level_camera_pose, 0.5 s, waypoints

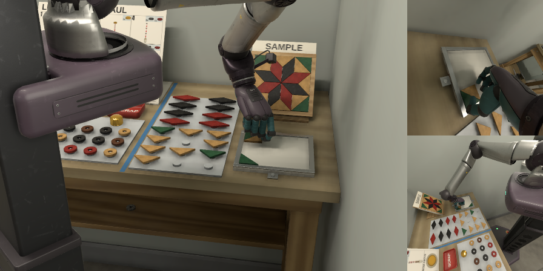R 136 593 1129, -5 99 9, 50 10 -86, 21, tips 17 22 106, 17 72 108, 6 43 74, -10 41 66, -21 39 60. Base. Camera 608, 0 46 89, 100 0 0
R534648532495599509550510414021t500500500i500500500m500500500r500500500l500500500 B500500500

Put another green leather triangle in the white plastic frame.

R512645517501600504493504400021i499500500r500500499
